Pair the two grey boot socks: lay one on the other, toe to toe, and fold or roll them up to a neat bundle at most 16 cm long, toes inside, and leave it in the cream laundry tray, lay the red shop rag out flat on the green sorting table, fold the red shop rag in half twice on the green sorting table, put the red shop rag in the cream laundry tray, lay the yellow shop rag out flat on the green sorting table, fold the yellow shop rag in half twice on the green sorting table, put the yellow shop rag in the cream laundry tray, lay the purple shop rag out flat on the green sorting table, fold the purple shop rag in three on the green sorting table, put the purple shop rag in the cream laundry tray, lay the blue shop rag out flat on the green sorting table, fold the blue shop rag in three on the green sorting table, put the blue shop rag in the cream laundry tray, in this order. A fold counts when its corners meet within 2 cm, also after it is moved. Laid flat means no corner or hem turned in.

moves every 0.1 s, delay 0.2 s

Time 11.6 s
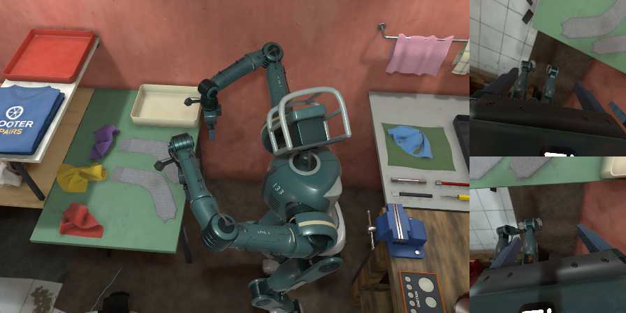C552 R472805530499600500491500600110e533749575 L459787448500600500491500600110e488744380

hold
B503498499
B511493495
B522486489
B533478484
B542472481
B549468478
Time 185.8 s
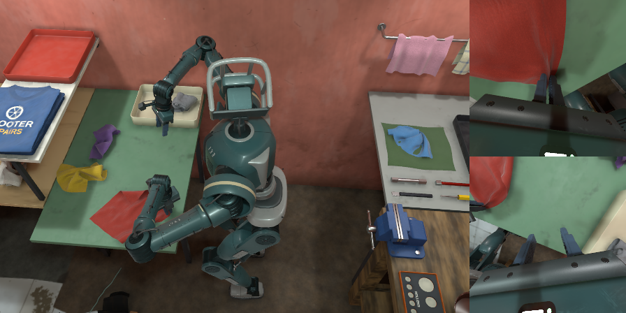C552 R418815536482598490449499586050e465763607 L428864465500600500583500556007e424791392

L503502501500500500506
L504502502
L503502501500500499507
L504502502
L503502502500501500506
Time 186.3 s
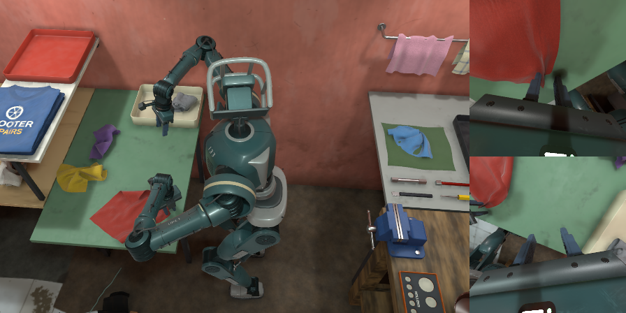C552 R418815536482598490449499586050e465763607 L430864466499600500583501556025e423792394

L504502502
L503502501
hold
hold
hold
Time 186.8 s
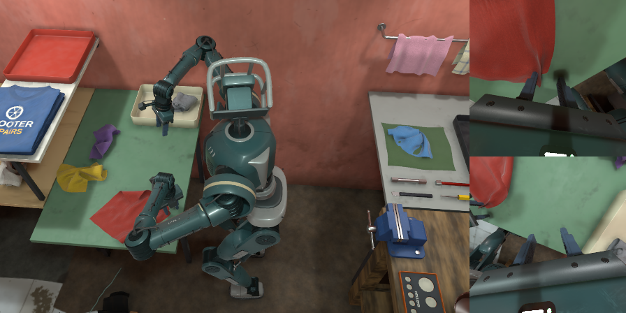C552 R418815536482598490449499586050e465763607 L431864467499600500583501555038e423792395

L502495500
L502488499e499490498
L500483498
R500500500500501500494 L499482497500499499500
R499501498501504498500 L499482495500496499500
R498503496501507496490 L499482493500492500500
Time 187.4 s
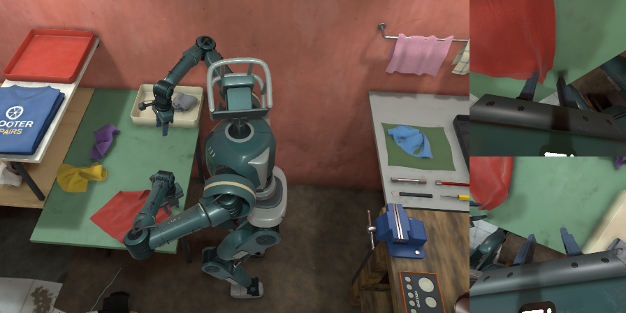C552 R418815536482598490449499586050e465763607 L432860467499600500583501555038e422789394

R495506491501509496500 L499481490500490500500
R493508486502510496493 L499480488500489500500
R490511481502510496500 L498480484500489500500
R488514478501510495493e472494477 L498480481500490500500
R485516474501510496500 L498479478500490500500
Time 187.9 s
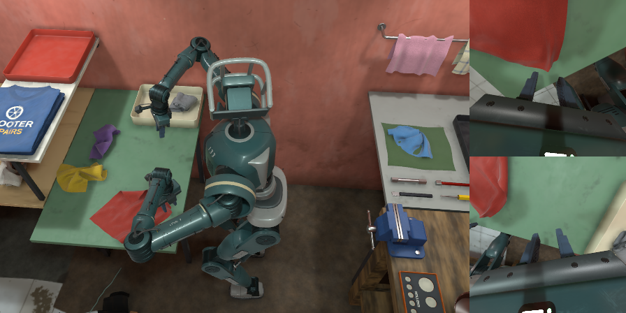C552 R416817533486599494460500592030e458761602 L431850463500600500575500566038e425784389

R484518470501510496494 L498478476500489500500
R482520465501509496500 L497478473500489500500
R480522462501509496493 L496477471500490500500
R478524460502510496500 L496477468500490500500
R479523461501509496500e472510454 L497478469500490499500
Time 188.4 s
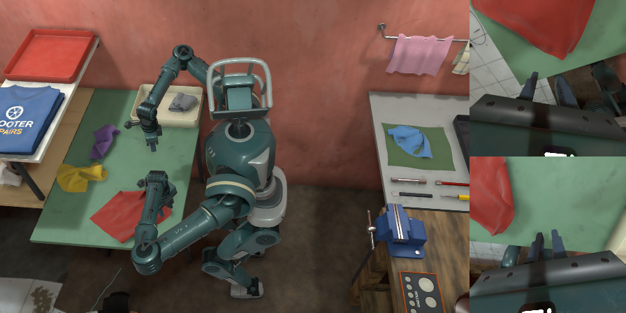C552 R408826518494600498477501597017e442761586 L430839451500600500560500580038e434778376

R487515474500506498500 L498486480500494499500
R495505491500502500500 L500495493500498500500
hold
hold
hold
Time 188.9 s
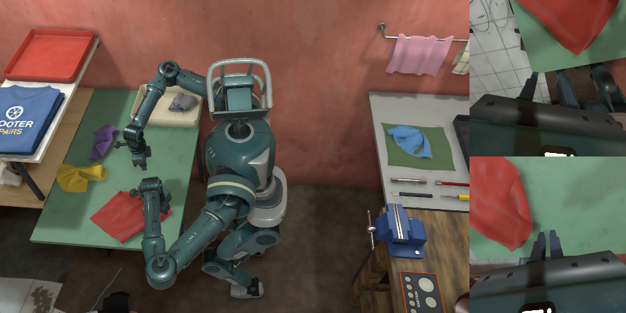C552 R401835502500600501490499599010e430765569 L429830439500600501549499587038e445776365

hold
R491508480500502500500
R482516460500503500500
R480520453500503500500
R481519457500503500500
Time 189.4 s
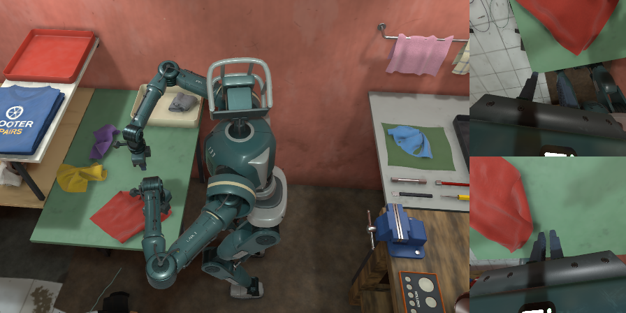C552 R399836500499600500491500600010e429766566 L429830439500600500549500587038e445776365

R483519462499504501500e492514458
R484519466499504501500
R486519471500503501500
R489519476500503500500
R493519483500504500500
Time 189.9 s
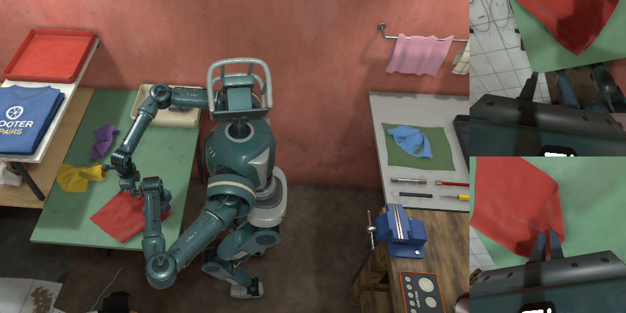C552 R390847478500600500498500600010e424774542 L429830439500600500549500587038e445776365

R495519489500504501500
R497519495
R499520498
R500519500499500500500
R500516500
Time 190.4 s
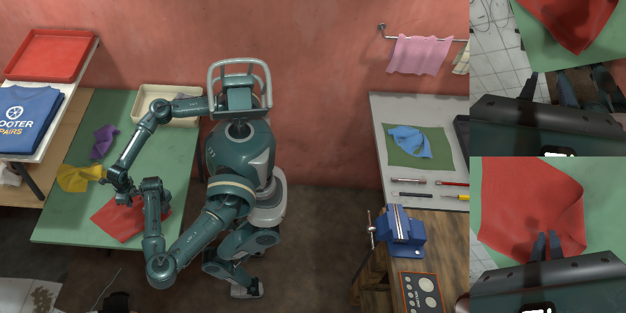C552 R386857470500600501503499600010e424782531 L429830439500600500549500587038e445776365

R500512500
R500508500500500500506e500501496
R500505501e500499498
R500502502500500500514
R500501504
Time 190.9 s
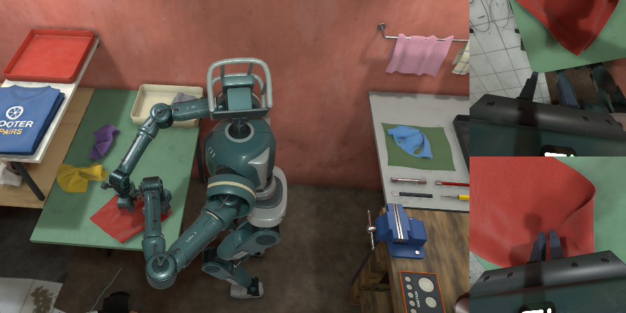C552 R386865470500600500503500600010e424787530 L429830439500600501549500587038e445776365

R500501506500500500522
R500501506
R501501505500500500519
R501501504
R501501505501500500509
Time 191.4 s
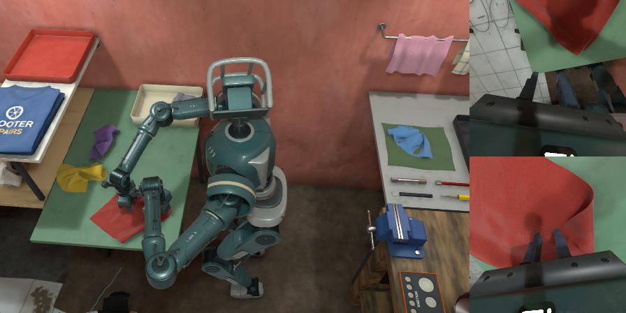C552 R386865472499600500503500600030e424786532 L429830439500600500549500587038e445775365

R500501506
R500501505500500500508
R500501505
R501501505500500500508
R500501506
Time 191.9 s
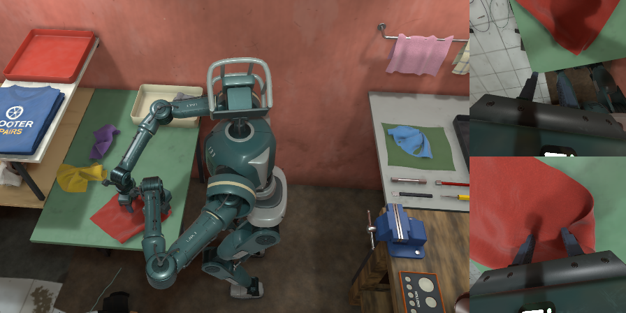C552 R386865474499600500503500600056e424786535 L429830439500600501549500587038e445775365

R500501505501500499508
R500501505
R501501505500500500508
R500501506
R500501505501500500508
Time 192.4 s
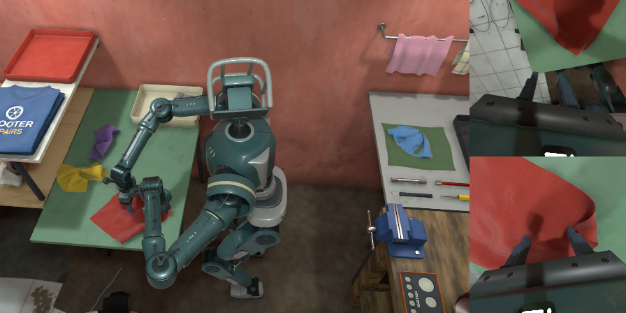C552 R386865477500600500503500600072e424785537 L429830439500600501549500587038e445775365

R500501505
R501501505500500500508
R500502506
R500501505501500500508
R500501506
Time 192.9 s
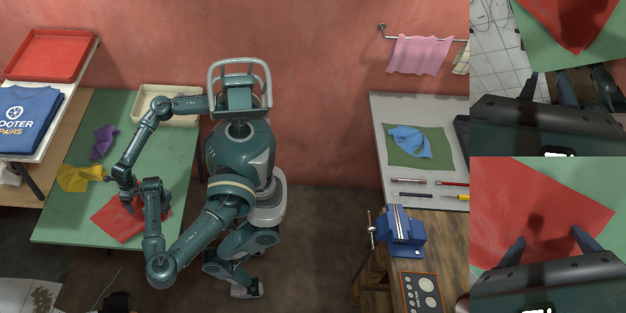C552 R386865479499600500504500600096e424785540 L429830439500600501549500587038e445775365

R501501506501500500506
R500502506
R500502503
hold
hold
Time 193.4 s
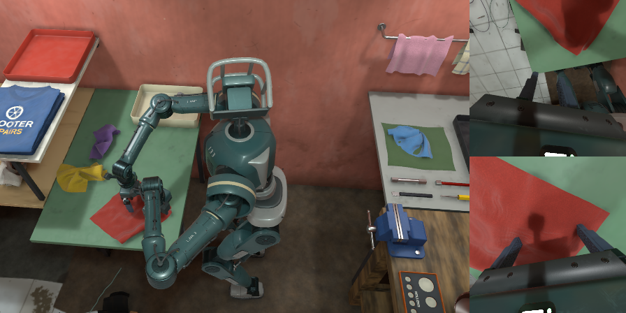C552 R387865482499600500504500600110e424785542 L429830439500600501549500587038e445775365

hold
R502494502
R503486503501500499497
R503481504
R505480505500499500483e500484509 Le500501500
R506479507500497500500 Le500497501
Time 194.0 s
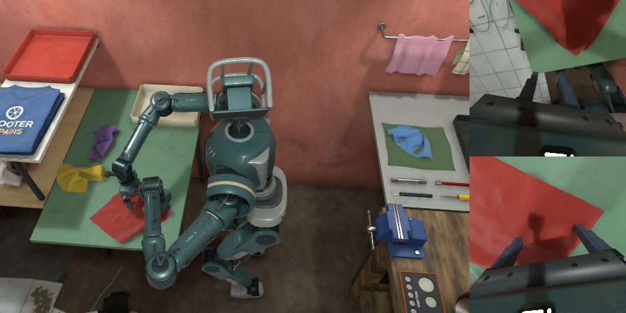C552 R387861483500600500504500600107e424783543 L429830439500600501549500587038e445775365

R508478509500496500475
R510477513500496500500
R512476516500496500476
R515475519500496500500
R517474522500495499476
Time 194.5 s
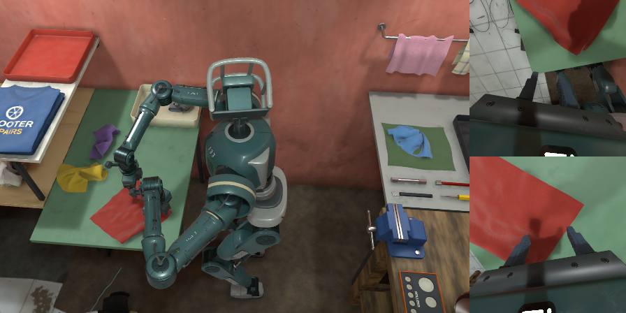C552 R391849488499600500498500600069e424775551 L429830439500600501549500587038e445775365

R518473524501495499500e511479528
R518475524501496500500
R512484516
R504495506500499499500
R500500500
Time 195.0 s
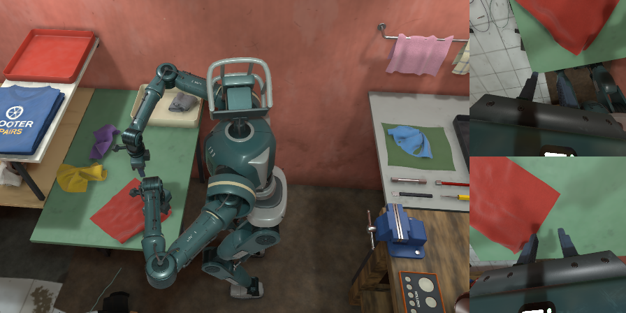C552 R400836500499600500490499599041e429765565 L429830439500600501549500587038e445774365

hold
R499501500500501500500 L499501502
R491505500500507500500 L497507514500501500500
R482509500500514500500 L495514527500503500500
R478513500500517500500 L494518532500504500500
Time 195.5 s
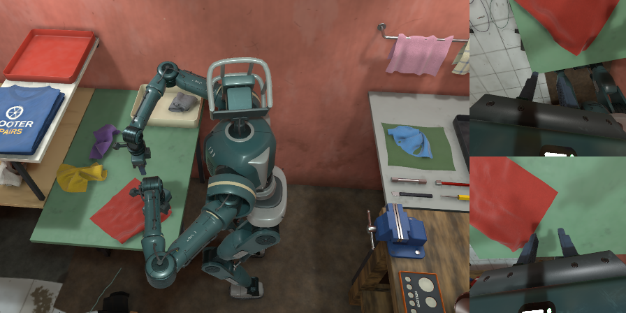C552 R400835500500600500491500600041e430765567 L429831440500600501549500587038e445775365

R480514500500517500500 L494518530500504500500
R483514499500517501500 L495519527500504500500
R484514499500517501500 L496520525500504500500
R485515500500516501500e497506492 L496520522500504500500
R487517500500516500500e497506491 L497519519500504500500
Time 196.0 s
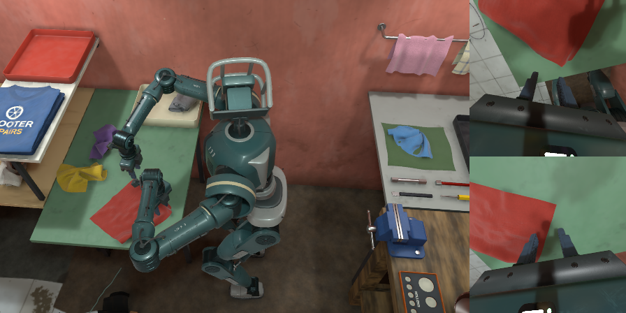C552 R390842500500600501522500598041e427769562 L426840455500600500556500583038e431778379

R490517500500517500500 L497520515501504500500
R492517500500517501497 L497520512501504501500
R495518500500517501500 L498520508500504501500
R497519500500515500500 L500521505500504500500e497508506
R498521500500509500500 L500523502e499509503
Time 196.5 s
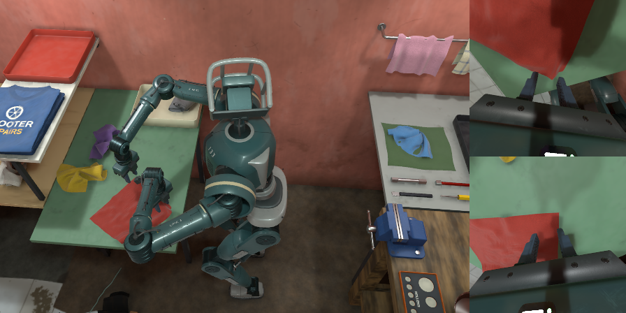C552 R384851500500600501550500586038e426774558 L424851464500600500562500579038e425784389

R500523499 L500524500e500511503
R500521500 L500521500
R500516500 L500516500
R500511500 L500511500
R500508500 L500508500
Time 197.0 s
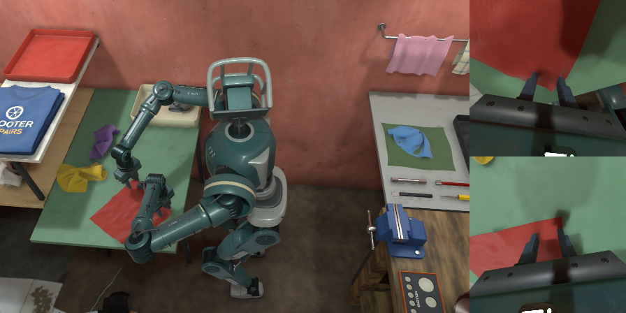C552 R384862500500600501560499580038e425780556 L424862465500600500564500577038e424789391

R500504500
hold
hold
hold
R504502508500504500500 L500503502499503500500
R509502515500508500500 L501503505499507500500
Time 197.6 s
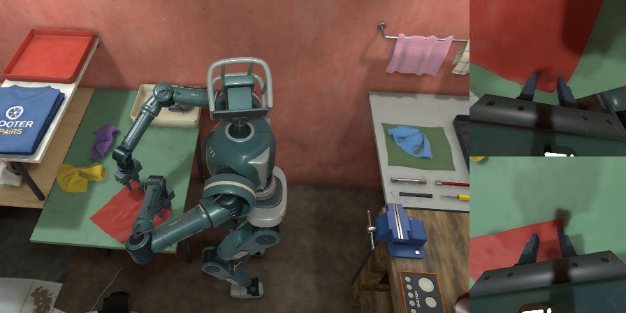C552 R384865500499600501560500580037e425782555 L424864465500600501564499577038e424791391

R511502520500509500500 L502503506500508501500
R512502520500509499500 L502503506500508501500
R513502519500509499500 L502503506500509500500
R513502518500509500500e506494517 L502503505499509500500
R514502518500509500500e506493516 L502503505499509500500
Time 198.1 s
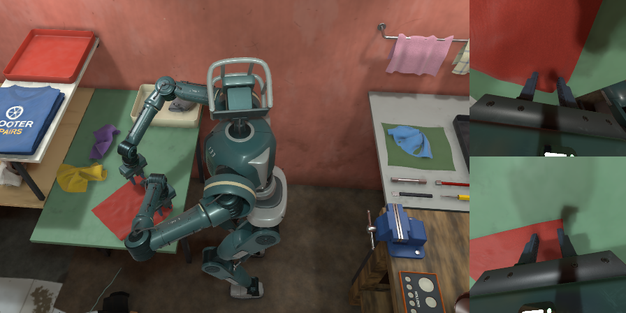C552 R388865507500600500570500571038e427780563 L424864467500600501573500569038e423791393

R515502518501510499500 L502503505500509500500
R515502517501510499500 L502503505500509500500
R516502516500510500500 L502503503500510500500
R517502515500510500500 L502503502499510500500
R518502514501511500500 L503503501499510500500
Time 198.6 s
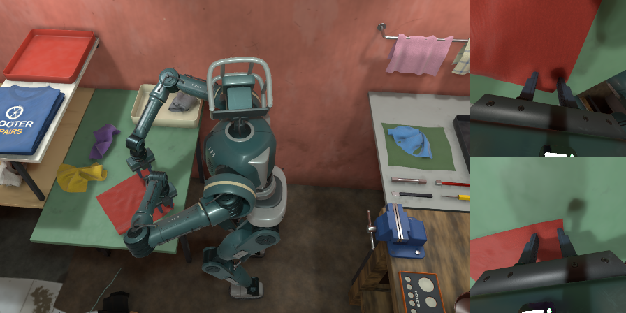C552 R395865516499600500581500558038e430777572 L425864470500600501583500556038e422791396

R519502512501511500500 L503503501500511500500
R520502510500511500500 L503503500500511500500
R521502508500511499500 L502503498499511500500
R522502507501512499500e506495508 L502503496499512500500
R522502504501512500500 L502503494499512500500e500496498
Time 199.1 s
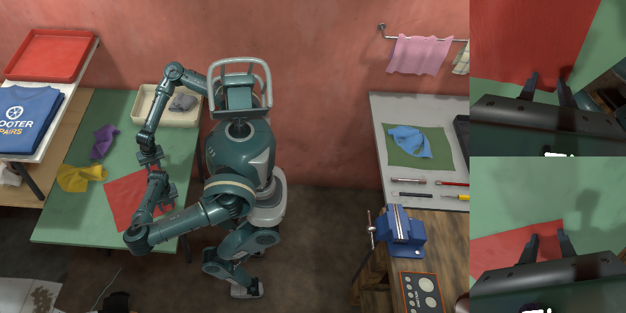C552 R405865521499600500591501541037e435776580 L426864471500600501592500539038e421790398

R522502502500512500500 L502503492499512500500
R522502501500512500500 L501503491499511500500
R522502499501512499500 L501503490499511500500
R522503497501511499500 L501503490499511500500
R521502496500511500500 L501503489499511500500
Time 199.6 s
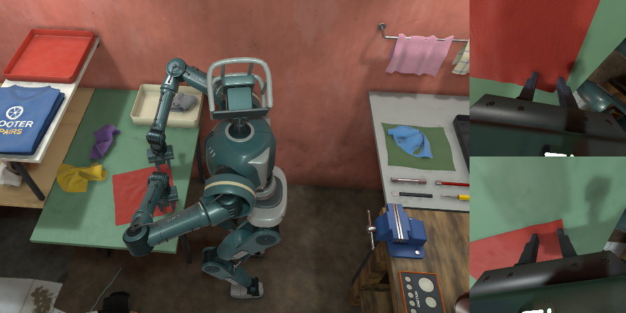C552 R416865522499600500598501520037e437774584 L426864469500600501598500519038e421789396

R519502495500510500500 L500503489499510501500
R518503492500508500500e503528506 L500503490499509501500
R516502490500506500500e513560515 L500503490499508500500
R513502493500506500500e522580514 L500503492499507500500
R509502496500506500500e526578506 L500503493499506500500
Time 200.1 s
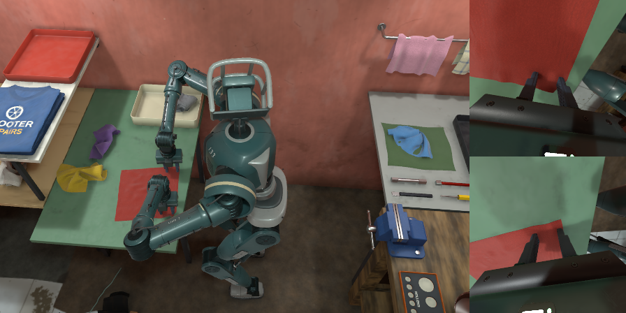C552 R426865518499600500600501503037e438778586 L427864464500600501600500502038e423788392

R509501496500506500500e526567498 L500503493499506500500
R506501498501505500500e519545495 L500503494
R503502500501503500500e510521497
hold
hold
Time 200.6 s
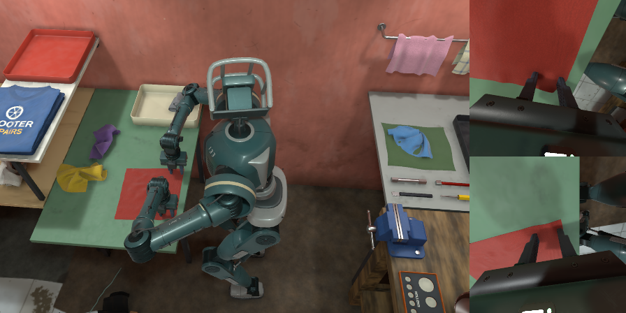C552 R430865517500600500600500494037e449813589 L427864462500600501600500493038e424786390

R501495501 L501496498
R502487501e500501500 L501489497
R504481500e502507498 L503483498500501501500
R507480500e505514496 L507480498
R509481500e507518494 L509481497
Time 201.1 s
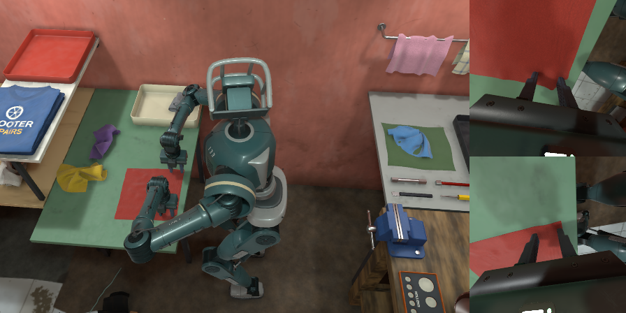C552 R431861517500600500600500493038e450814589 L427862461500600500600500493038e424785389

R510485501e508519492 L509484496
R506492501e506513495 L506491497
hold
hold
R500500500
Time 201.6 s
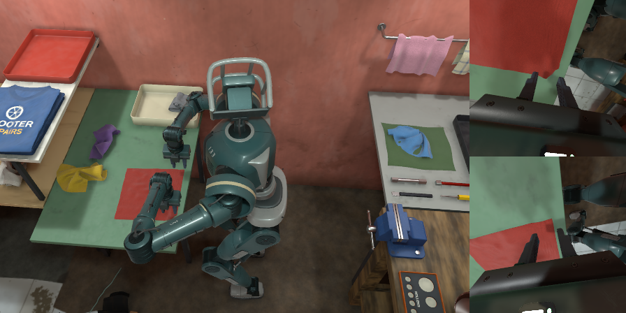C552 R435854517500600500600500493038e453822586 L431854460500600500600500492038e426781387

L500500500
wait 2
R495508499 L494507509
R491515498 L488514517
R490517499 L487517518
R491515499 L488515515
